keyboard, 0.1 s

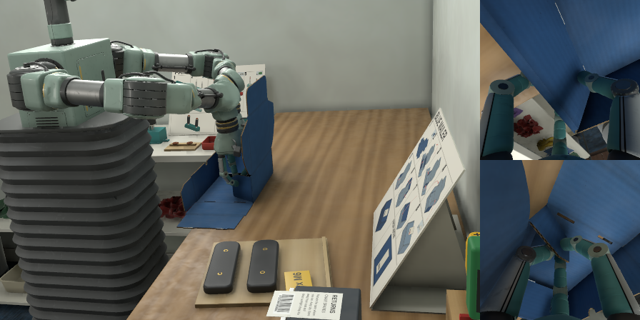R -54 530 1473, 8 100 4, -95 6 31, 0, tips 0 -5 145, 10 2 144, -5 3 146. L -66 540 1691, -3 100 -9, -25 -9 -96, 52, tips 0 37 145, 27 -16 145, -28 -17 145. Base. Camera 583, -3 30 95, 100 9 0

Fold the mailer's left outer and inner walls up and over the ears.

R> z36 L> f1 i2 x9 thumb 0 -1 0 index -2 1 0 middle 1 1 0
